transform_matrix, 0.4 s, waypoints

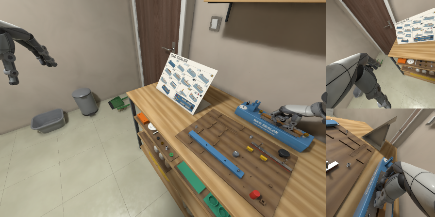R 630 -574 75, 4 1 -100, 81 59 4, 13, tips 16 30 122, 18 71 124, 7 47 80, -11 44 71. L 472 399 414, 0 0 -100, -100 0 0, 104, tips 9 10 133, 25 -112 135, 6 -113 135, -11 -113 131. Base. Camera 138 5 570, 76 5 -65, 6 -100 0
right matrix: -0.589 0.807 0.038 0.630 0.808 0.589 0.009 -0.574 -0.015 0.036 -0.999 0.075; gripper: 0.013; thumb: 0.016 0.030 0.122; index: 0.018 0.071 0.124; middle: 0.007 0.047 0.080; ring: -0.011 0.044 0.071
left matrix: 0.000 -1.000 -0.002 0.472 -1.000 0.000 0.000 0.399 0.000 0.002 -1.000 0.414; gripper: 0.104; thumb: 0.009 0.010 0.133; index: 0.025 -0.112 0.135; middle: 0.006 -0.113 0.135; ring: -0.011 -0.113 0.131
base: 0.000 0.000 0.000

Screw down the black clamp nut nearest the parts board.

right matrix: -0.890 0.455 0.020 0.630 0.455 0.890 0.038 -0.573 -0.001 0.043 -0.999 0.074; index: 0.017 0.072 0.124; ring: -0.011 0.044 0.070
left matrix: 0.000 -1.000 -0.001 0.473 -1.000 0.000 0.000 0.398 0.000 0.001 -1.000 0.414
